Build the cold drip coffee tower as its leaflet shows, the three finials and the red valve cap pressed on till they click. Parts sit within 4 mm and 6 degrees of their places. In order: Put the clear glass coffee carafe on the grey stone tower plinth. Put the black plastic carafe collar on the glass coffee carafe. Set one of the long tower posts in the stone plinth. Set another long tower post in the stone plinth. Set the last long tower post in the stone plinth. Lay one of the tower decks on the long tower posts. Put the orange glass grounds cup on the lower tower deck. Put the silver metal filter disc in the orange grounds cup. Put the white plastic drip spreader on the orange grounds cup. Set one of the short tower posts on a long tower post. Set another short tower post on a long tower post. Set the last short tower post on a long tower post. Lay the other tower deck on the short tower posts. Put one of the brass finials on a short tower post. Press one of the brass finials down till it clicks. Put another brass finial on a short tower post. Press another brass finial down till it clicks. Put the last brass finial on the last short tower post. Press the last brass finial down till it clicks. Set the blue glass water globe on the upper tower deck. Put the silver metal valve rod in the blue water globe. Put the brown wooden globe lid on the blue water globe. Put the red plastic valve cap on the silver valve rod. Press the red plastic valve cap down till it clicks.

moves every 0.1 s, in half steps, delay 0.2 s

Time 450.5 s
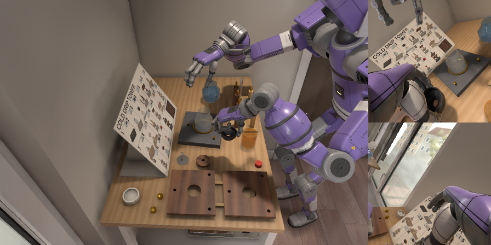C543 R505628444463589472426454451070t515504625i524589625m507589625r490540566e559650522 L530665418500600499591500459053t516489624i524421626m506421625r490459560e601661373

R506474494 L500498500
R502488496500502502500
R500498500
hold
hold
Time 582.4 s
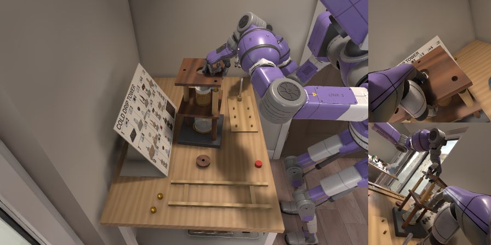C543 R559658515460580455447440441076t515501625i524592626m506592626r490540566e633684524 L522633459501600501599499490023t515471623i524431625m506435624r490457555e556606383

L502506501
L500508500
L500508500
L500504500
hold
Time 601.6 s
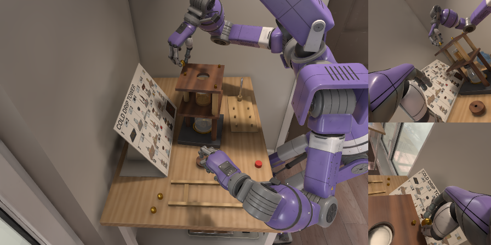C543 R490621469499600501415500448013t516531625i524560625m506559626r490541561e536622531 L510658373466580550545560434064t515493624i524413626m507413625r490460566e587681349

R499518498t499505499
hold
hold
hold
R499502498502500501500
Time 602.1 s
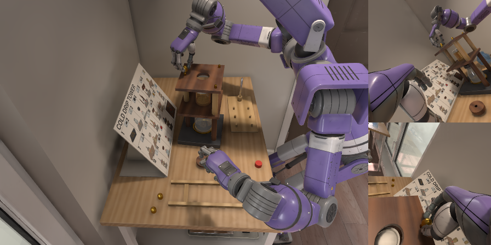C543 R493625465500600500417500445013t516531625i524560625m506559626r490541561e537622532 L510658373466580550545560434064t515493624i524413626m507413625r490460566e587681349

R501504498505500503500
R501504498506500505500
R499504498506500505500
R499504498506500505500
R502504499506498505500
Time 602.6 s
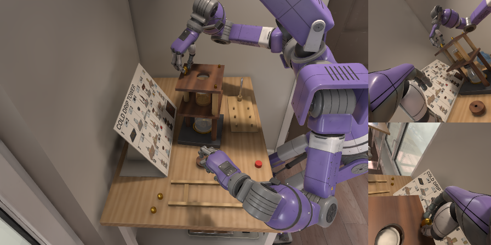C543 R493625464498600503417500445013t516531625i524560625m506559626r490541561e536622532 L510658373466580550545560434064t515493624i524413626m507413625r490460566e587681349

R502508499
R500514500
R500516500
R500514500t498505499m500497498
R500508500
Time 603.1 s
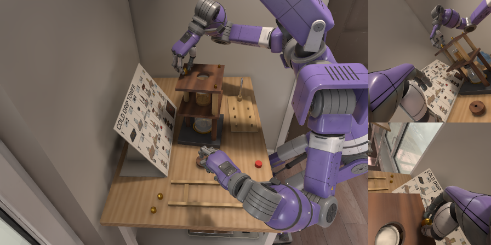C543 R493628464495600507417499444013t516531625i524560625m506559626r490541561e536623532 L510658373466580550545560434064t515493624i524413626m507413625r490460566e587681349

R500504500
hold
hold
R500500500t500502499m500498499
Rt501500500i500501500m500499500
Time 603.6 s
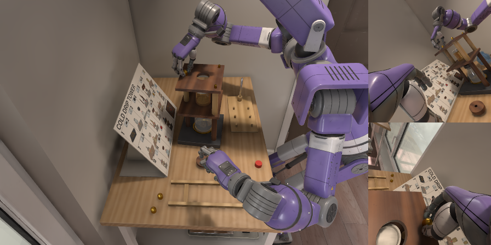C543 R493629464495600506417499444013t515531625i524559625m506559625r490541561e537624532 L510658373466580550545560434064t515493624i524413626m507413625r490460566e587681349

R500498500t500499500m500501500
R500494500t500498500i500502500m500502500
R498486501495500497500t500498500i500503500m500503500
R499476502492500494500t500497500i500503500m500503500
R501474502491500492500t500497500i500504500m500505500r500499502
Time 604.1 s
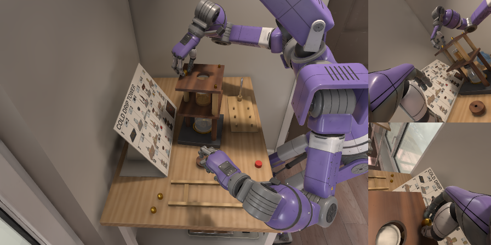C543 R493629464495600506417499444016t515529625i524561625m506561626r490541561e537624532 L510658373466580550545560434064t515493624i524413626m507413625r490460566e587681349

R501478502492498494500t500498500i500504501r500499503
R499488502r500499504
Rr500500503
R500500500
Rt500501500r500500501
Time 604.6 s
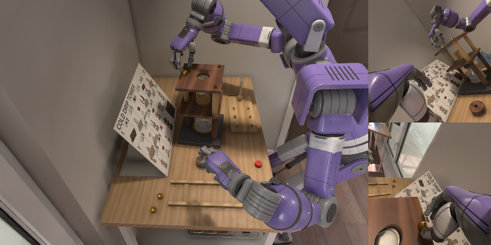C543 R493623464500600500418500443025t515526625i524567626m506566625r490540564e536622532 L510658373466580550545560434064t515493624i524413626m507413625r490460566e587681349

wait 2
R489500493
R480500487
R477502486
R481504487
R489508493
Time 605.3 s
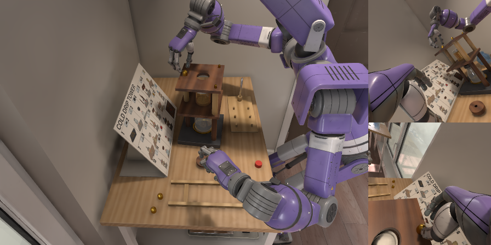C543 R491623463500600500418500443024t515527625i524567626m506567625r490540566e535622530 L510658373466580550545560434064t515493624i524413626m507413625r490460566e587681349

R498514499
R500520500
R500526500t500499500
R498526501
R498524501
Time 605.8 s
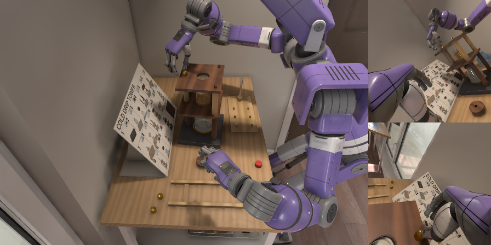C543 R488625461499600500418499443023t515529624i524567626m506567625r490540566e534622528 L510658373466580550544560434064t515493624i524413626m507413625r490460566e587681349

R498512501t500495501
R499500502
R503494503t500495502
R510490505t500496501
R518492511t500501500
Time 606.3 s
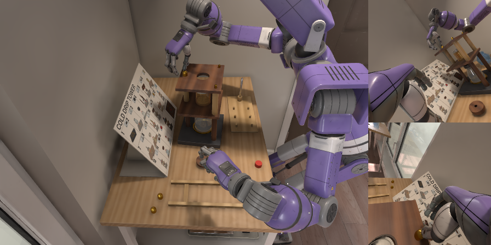C543 R488625461500600500418500443024t515527624i524567626m506567625r490540566e534622528 L510658373466580550545560434064t515493624i524413626m507413625r490460566e587681349

R522500517
R517514514
R510524505499500498500
R505526503
R501524502
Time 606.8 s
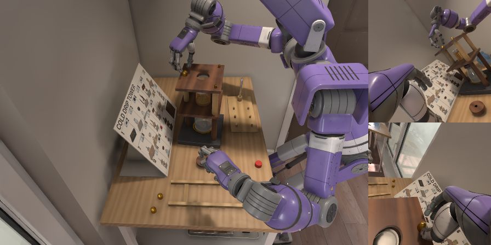C543 R492625464500600500418500443026t515526625i524567626m506567625r490540566e536623532 L510658373466580550545560434064t515493624i524413626m507413625r490460566e587681349

R500514500
hold
hold
hold
Rt500506500i500493500m500495500
hold
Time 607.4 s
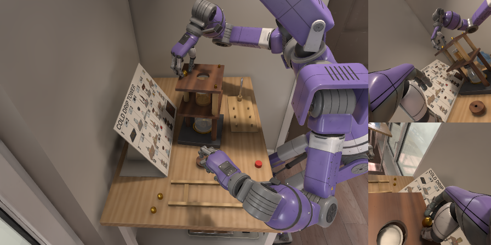C543 R493629465500600500418500443025t515526625i524567626m506567625r490540566e538626533 L510658373466580550545560434064t515493624i524413626m507413625r490460566e587681349

Rt500506500i500493500m500495500
Rt500505500i500492499m500494500
Rt500501500i500498499
Rt500504499i499496499m500499499
Rt501511496i498495498m500498497r500500498
